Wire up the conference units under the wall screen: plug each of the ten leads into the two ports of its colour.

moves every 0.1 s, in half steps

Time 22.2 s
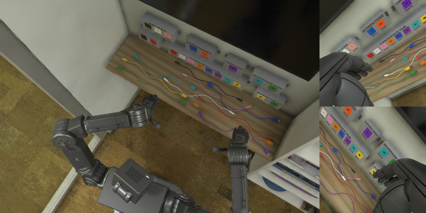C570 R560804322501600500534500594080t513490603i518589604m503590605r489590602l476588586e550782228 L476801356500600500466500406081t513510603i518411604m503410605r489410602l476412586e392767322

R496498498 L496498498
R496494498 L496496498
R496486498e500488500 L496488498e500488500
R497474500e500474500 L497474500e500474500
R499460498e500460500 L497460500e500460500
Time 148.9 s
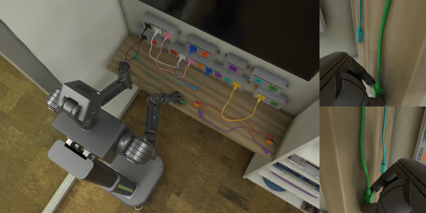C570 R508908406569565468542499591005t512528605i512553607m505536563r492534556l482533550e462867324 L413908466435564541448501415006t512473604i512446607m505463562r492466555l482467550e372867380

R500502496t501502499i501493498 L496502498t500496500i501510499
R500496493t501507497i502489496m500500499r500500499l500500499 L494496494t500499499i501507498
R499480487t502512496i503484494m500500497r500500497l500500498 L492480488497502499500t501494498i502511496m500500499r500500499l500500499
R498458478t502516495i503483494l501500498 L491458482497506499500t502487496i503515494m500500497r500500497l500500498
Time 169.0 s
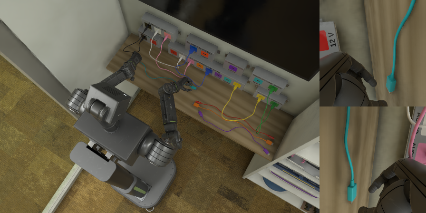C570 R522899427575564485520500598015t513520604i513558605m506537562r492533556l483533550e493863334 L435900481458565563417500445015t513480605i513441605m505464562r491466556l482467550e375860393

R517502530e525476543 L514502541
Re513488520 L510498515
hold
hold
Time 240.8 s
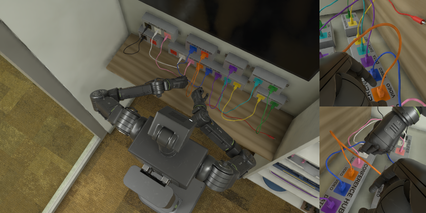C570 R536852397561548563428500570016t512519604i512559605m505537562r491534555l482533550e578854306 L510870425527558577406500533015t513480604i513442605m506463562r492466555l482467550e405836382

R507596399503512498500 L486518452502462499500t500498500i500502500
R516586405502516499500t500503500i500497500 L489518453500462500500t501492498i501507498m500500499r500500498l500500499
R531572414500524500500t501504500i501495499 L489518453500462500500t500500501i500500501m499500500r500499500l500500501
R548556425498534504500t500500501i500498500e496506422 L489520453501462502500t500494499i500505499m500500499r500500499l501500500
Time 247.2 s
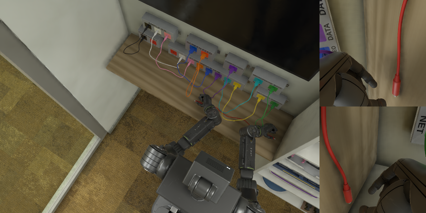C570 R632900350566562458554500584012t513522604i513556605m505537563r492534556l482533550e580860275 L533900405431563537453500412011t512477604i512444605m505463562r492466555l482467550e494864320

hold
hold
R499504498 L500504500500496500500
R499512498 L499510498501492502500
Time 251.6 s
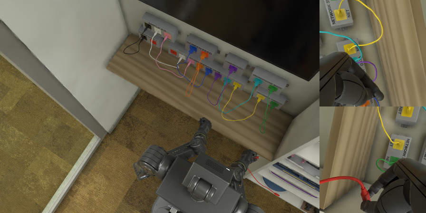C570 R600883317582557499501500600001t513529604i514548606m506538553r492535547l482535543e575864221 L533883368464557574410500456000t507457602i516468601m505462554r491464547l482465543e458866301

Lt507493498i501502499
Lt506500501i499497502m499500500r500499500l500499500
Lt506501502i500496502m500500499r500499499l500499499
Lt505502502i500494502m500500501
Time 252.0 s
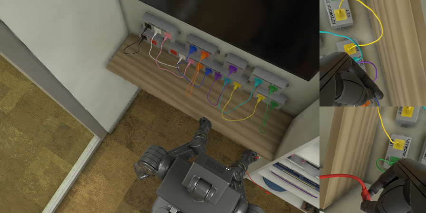C570 R600883317582557499501500600001t513529604i514548606m506538553r492535547l482535543e575864221 L533883368464557574410500456000t507458602i516467602m505462556r491465550l482466545e458866301

Lt505506503i499491502m500501503r500501502l501501501
Lm500501504r500501503l501501503
Li499493502m500501504r500501504l500501503
Li500493501m500500504l500501503
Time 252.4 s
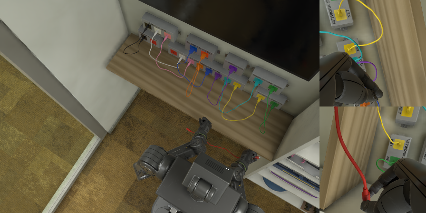C570 R600883317582557499501500600001t513529604i514548606m506538553r492535547l482535543e575864221 L533883368464557574410500456000t506461604i516464603m505463559r492466553l482467548e458866301

Li500493501m500500503r500500502
Li500494501
Lt505502501i500494501r500500501
Li500494501
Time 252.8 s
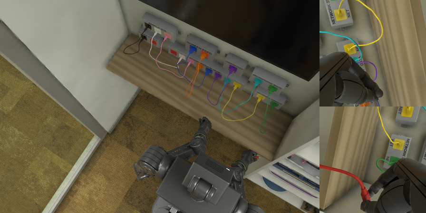C570 R600883317582557499501500600001t513529604i514548606m506538553r492535547l482535543e575864221 L533883368464557574410500456000t506461604i516464603m505463561r492466555l482468549e458866301

Rt503515494r500501499 Li500494501
Lt504503501i500494501l500500501
Li500494501
Li500494501
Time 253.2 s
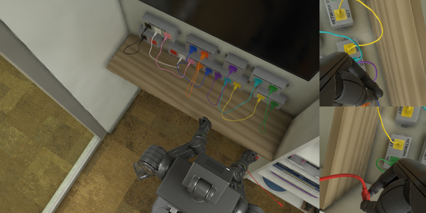C570 R600883317582557499501500600001t514529604i514548606m506538553r492536547l482535543e575864221 L533883368464557574410500456000t506461604i516464603m505463562r492466555l482468550e458866301

Li500494501
Li500494501
Li500493501
Li501493501
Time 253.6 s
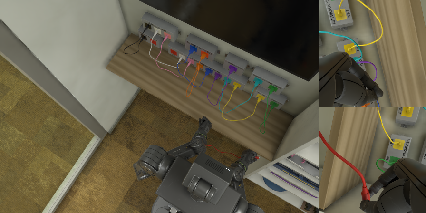C570 R600883317582557499501500600001t515530604i514548606m506538553r492536547l482535543e575864221 L533883368464557574410500456000t507461604i516464603m505463562r492466555l482468550e458866301

Li501493501
Li500494501
Li500494501
Li500494501
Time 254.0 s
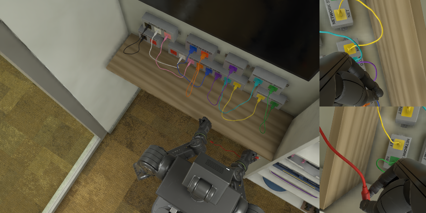C570 R600883317582557499501500600001t515530604i514548606m506538553r492536547l482535543e575864221 L533883368464557574410500456000t507462604i516463603m505463562r492466555l482468550e458866301

Li500494501
Rt500515495 Li500494501
Li500494501
Li501494501
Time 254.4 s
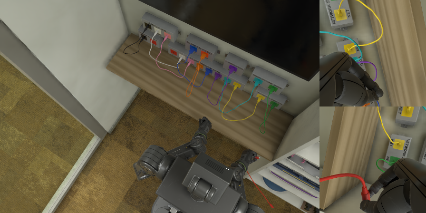C570 R600883317582557499501500600001t514529604i514548606m506538553r492536547l482535543e575864221 L533883368464557574410500456000t507462604i516463603m505463562r492466555l482468550e458866301

Lt503502501i501494501
Li501493501
Li500493501
Li500494501
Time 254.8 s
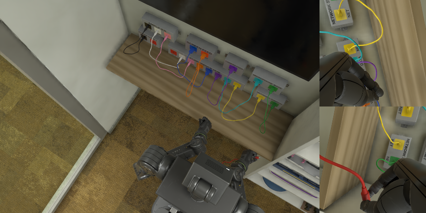C570 R600883317582557499501500600001t514529604i514548606m506538553r492536547l482535543e575864221 L533883368464557574410500456000t507462604i517463604m505463562r492466555l482468550e458866301

Li500494501
Li501494501
Li501494501
Li501494501
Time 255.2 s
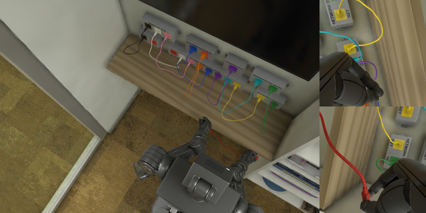C570 R600883317582557499501500600001t514529604i514548606m506538553r492536547l482535543e575864221 L533883368464557574410500456000t507462604i517463604m505463562r492466555l482468550e458866301

Li500494501
Li500494501
Li500494501
Li500494501
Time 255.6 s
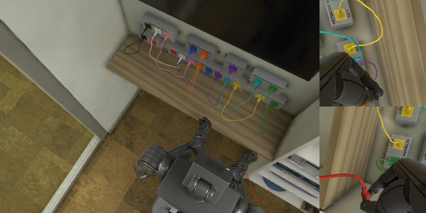C570 R600883317582557499501500600001t514529604i514548606m506538553r492536547l482535543e575864221 L533883368464557574410500456000t507462604i517463604m505463562r492466555l482468550e458866301

Li500494501
Lt503502501i501494501
Li501494501
Li501494501
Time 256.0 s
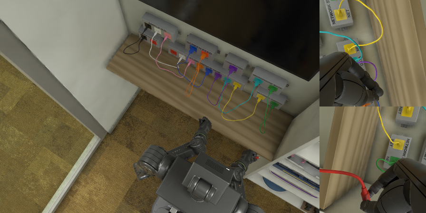C570 R600883317582557499501500600001t514529604i514548606m506538553r492536547l482535543e575864221 L533883368464557574410500456000t507462604i517462604m505463562r492466555l482468550e458866301

Li500495501
Li500495501
Li500495501
Li500494501
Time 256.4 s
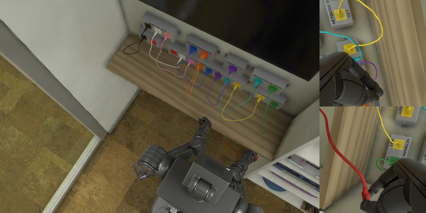C570 R600883317582557499501500600001t514529604i514548606m506538553r492536547l482535543e575864221 L533883368464557574410500456000t507462604i517462604m505463562r492466555l482468550e458866301

Li500494501
Li500494501
Li500495501
hold
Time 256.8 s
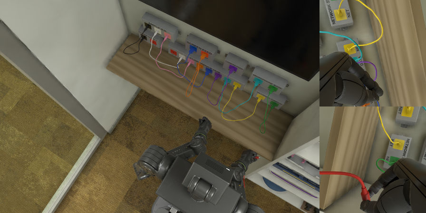C570 R600883317582557499501500600001t514529604i514548606m506538553r492536547l482535543e575864221 L533883368464557574410500456000t507462604i517462604m505463562r492466555l482468550e458866301

Li501495501
Li501495501
Lt502502501
Li500495501
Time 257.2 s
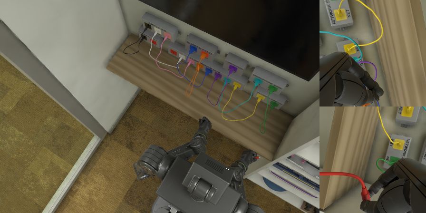C570 R600883317582557499501500600001t514529604i514548606m506538553r492536547l482535543e575864221 L533883368464557574410500456000t507462604i517462604m505463562r492466555l482468550e458866301

Li500495501
Li500495501
Li500495501
Li500495501
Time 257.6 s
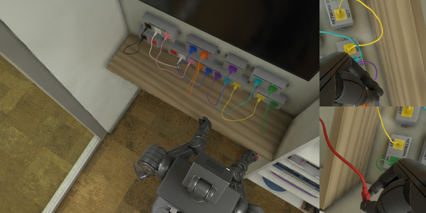C570 R600883317582557499501500600001t514529604i514548606m506538553r492536547l482535543e575864221 L533883368464557574410500456000t507463604i517462604m505463562r492466555l482468550e458866301

Li501495501
Li501495501
Li501495501
Li500495501
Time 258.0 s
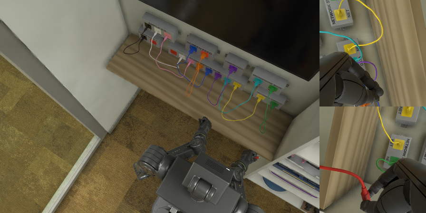C570 R600883317582557499501500600001t514529604i514548606m506538553r492536547l482535543e575864221 L533883368464557574410500456000t507463604i517462604m505463562r492466555l482468550e458866301

Lt503501501i500495501
Li500495501
Li500495501
Li500495500
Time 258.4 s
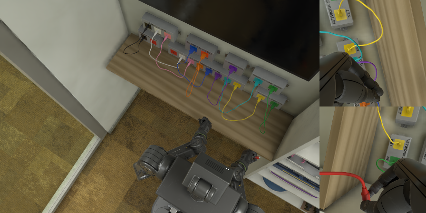C570 R600883317582557499501500600001t514529604i514548606m506538553r492536547l482535543e575864221 L533883368464557574410500456000t507464605i517462604m505463562r492466555l482468550e458866301

hold
Li500496500
Lt503498499i501499500
Lt503495498i501503499m500501499r500500498l501499498
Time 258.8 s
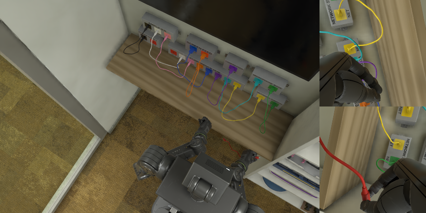C570 R600883317582557499501500600001t514529604i514548606m506538553r492536547l482535543e575864221 L533883368464557574410500456000t508464605i517458604m505463562r492466555l482468550e458866301

Lm500500497l501500498 B499505500
Lt502497499m500500497r500500497l501500498 B498513500
Lm500500497l500500498 B497523500
L492500503r500499498 B496532500
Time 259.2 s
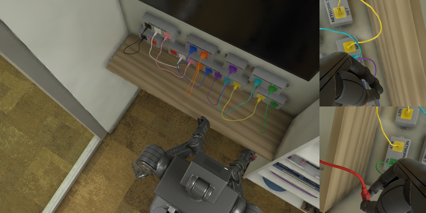C570 R597883318582557499501500600001t514529604i514548606m506538553r492536547l482535543e570864223 L529883369464557574410500456000t509462604i518460604m505463559r492466553l482467548e453866303

B494541501
Lm500500499l500499499 B493548501
B493555501
B492560500
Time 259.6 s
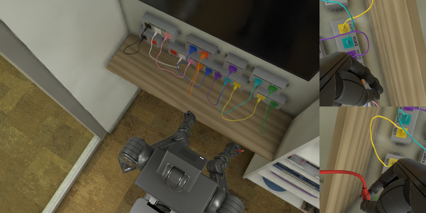C570 R578883327582557500500500600001t514529604i514548606m506538553r492536547l482535543e552864231 L510883378464557574410500456000t509462604i518460604m505463557r492465551l482466546e435866311

B491563500
B491565501
B491566501
B491566501
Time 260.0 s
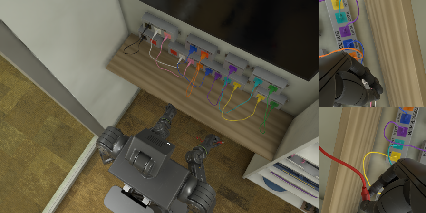C570 R552883339582557500500500600001t514529604i514548606m506538553r492536547l482535543e527864243 L484883390464557574410500456000t509462604i518460604m505463557r492465551l482466546e410866322

B491564500
B492561500
B493556501
B493550501
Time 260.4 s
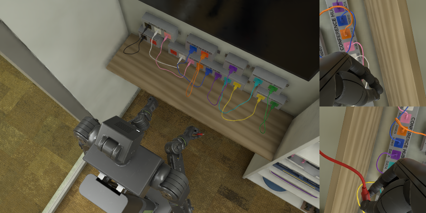C570 R527883350582557500500500600001t514529604i514548606m506538553r492536547l482535543e502864254 L459883401464557574410501456000t509462604i518460604m505463557r492465551l482466546e385866333

B494543500
B495535500
B496526501
B498517501
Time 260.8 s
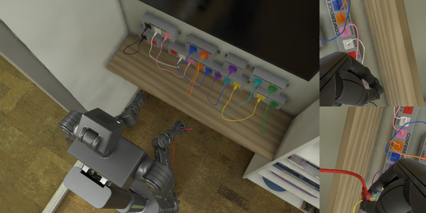C570 R514883356582557500500500600001t514529604i514548606m506538553r492536547l482535543e488864260 L446883407464557574410501456000t509462604i518460604m505463557r492465551l482466546e371866339

hold
hold
hold
hold
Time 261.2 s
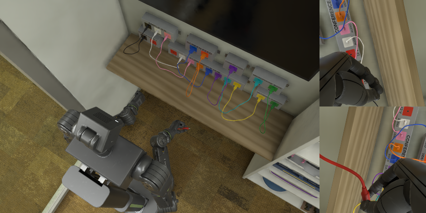C570 R512883357582557500500500600001t514529604i514548606m506538553r492536547l482535543e487864261 L444883408464557574410500456000t509462604i518460604m505463557r492465551l482466546e369866340

hold
hold
hold
hold
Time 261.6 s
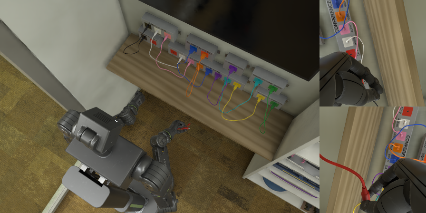C570 R511883358582557500500500600001t514529604i514548606m506538553r492536547l482535543e487864261 L443883408464557574410500456000t509462604i518460604m505463557r492465551l482466546e369866340

hold
hold
hold
hold
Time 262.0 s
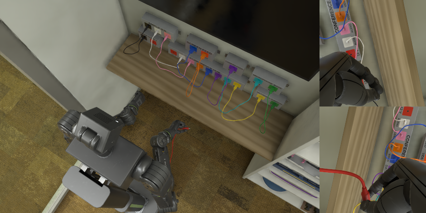C570 R512883357582557500500500600001t514529604i514548606m506538553r492536547l482535543e487864261 L444883408464557574410500456000t509462604i518460604m505463557r492465551l482466546e369866340

hold
R498490504501498497500 Lt502498500
R494478509501496494500 Lt502504501i499497501m500500502r500501501l500500501
R487456520504492491500 Lt501512501i498489502m500500504r500501503
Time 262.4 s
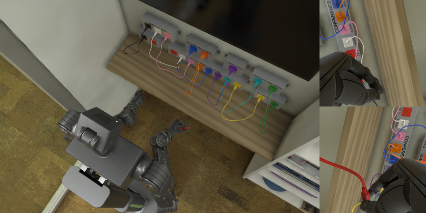C570 R511881358583556501499500600001t514529604i514548606m506538553r492536547l482535543e487864262 L444883408464557574410500456000t509463604i518459604m505463558r492465551l482466546e369866340

R480438529506488487500 Lt501516501i498484501m500500505r500501503l500500501
R474420537507486484500e475512532 Lt501513500l500500501
R473408543506484480500e470512540 Lt501507500r500500502l500500501
R469402545508484479500 Li499497500l500500501
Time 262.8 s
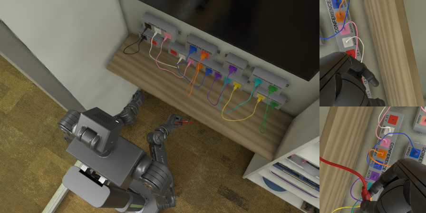C570 R508869364587548509491497600001t514529604i514548606m506538553r492536547l482535543e484866267 L444883408464557574410500456012t510477605i516444605m505463562r492466555l482466548e369866340

R470402547508482479500 Lt501501500i498499501l500500501
R472402546508482479500 Lt501500500l501501502
R472404546508482479500 Li498501500
R472402546510482478500 Lt501500500i498501500
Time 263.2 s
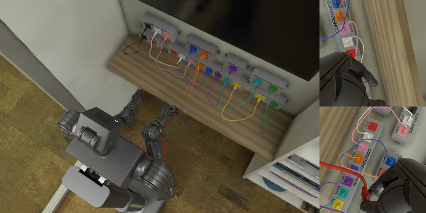C570 R503854372591538519482495598001t514529604i514548606m506538553r492536547l482535543e483868277 L444883408464557574410500456013t511478605i514443606m505463562r492466556l482467549e369866340

R472402546510482478500
R472402546508482479500
R472402546508482479500
R472404546508482479500
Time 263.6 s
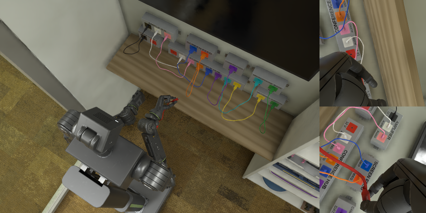C570 R498834382592523531469494595001t514529604i514548606m506538553r492536547l482535543e484868291 L444883408464557574410500456012t512478605i513443606m505463562r492466556l482467550e369866340

R473402543508482479500
R473402543508482479500
R473402543510482478500
R474402545510482478500e524470588
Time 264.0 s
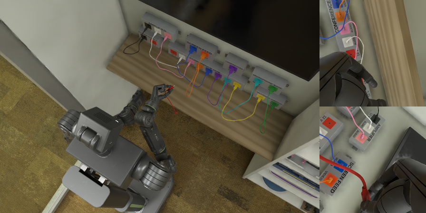C570 R493817391590510542459494591001t514529604i514548606m506538553r492536547l482535543e486865306 L444883408464557574410500456012t512478605i513443606m505463562r492466556l482467550e369866340

R474402545508480479500e538460592
R474402545508480479500e552450595
R474404545508482479500e554442591
R474404545508482479500e556434586
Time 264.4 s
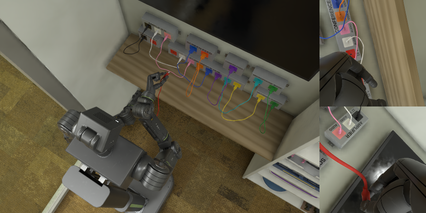C570 R489802398586498550450496586001t514529604i514548606m506538553r492536547l482535543e493857322 L443883408464557574410500456012t512478605i513443606m505463562r492466556l482467550e369866340

R475406544508482479500e551428579
R481418542507484481500e542436563
R489436542505488485500e539442551
R499458543504492491500e533454534
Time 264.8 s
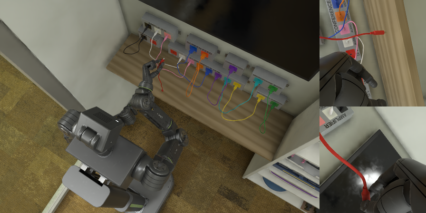C570 R485785408580485558441499581001t514529604i514548606m506538553r492536547l482535543e500845334 L443883408464557574410500456012t512478605i513443606m505463562r492466556l482467550e369866340

R506476541e535460523
R514490541502496499500
R517496539
R517498539
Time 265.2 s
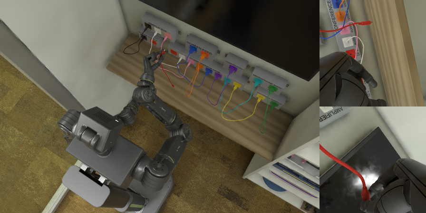C570 R486782415578482560439500579001t514529604i514548606m506538553r492536547l482535543e505840338 L444883408464557574410500456012t512478605i513443606m505463562r492466556l482467550e369865340

R517498539
R515498540
R516498542
R516500542
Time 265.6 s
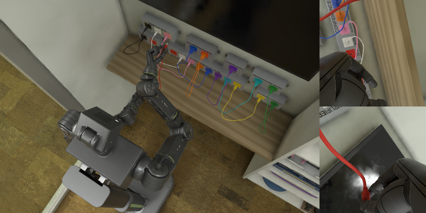C570 R489782423578482560439500579001t514529604i514548606m506538553r492536547l482535543e506837339 L443883408464557574410500456012t512478605i513443606m505463562r492466556l482467550e369865340

R517500539e516476511
R516500537e526468512
R516500533e525470510
R513498525e520474509
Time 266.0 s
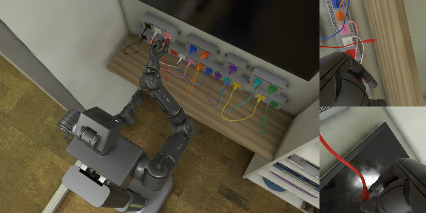C570 R492782431578482560439500579001t514529604i514548606m506538553r492536547l482535543e509833341 L444883408464557574410500456012t512478605i513443606m505463562r492466556l482467550e369866340

R508498516e515480505
Re511486503
hold
hold
